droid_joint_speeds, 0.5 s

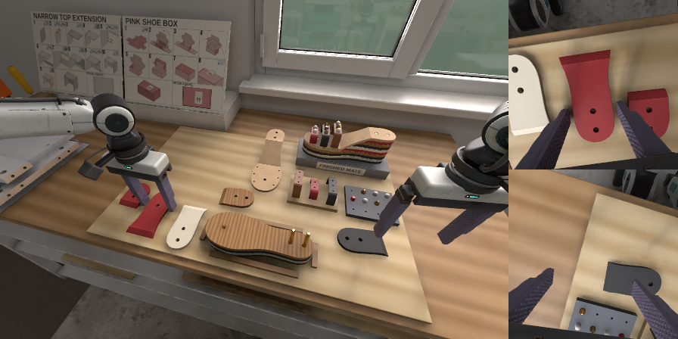R joints 94 57 -95 111 -88 88 -131, 430 -264 79, 0 0 -100, -8 100 0, 119. L joints 107 61 -121 106 94 -73 39, 437 328 25, 0 0 -100, 6 100 0, 71. Torso joints 269. Base. Camera 150 15 481, 70 13 -70, 19 -98 0

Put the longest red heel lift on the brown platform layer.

[0.00, 0.00, 0.00, 0.00, 0.00, 0.00, 0.00, 0.07, -0.01, 0.00, 0.00, 0.00, 0.00, 0.01, 0.00, 0.76, 0.000, 0.000, 0.000, 0.000]
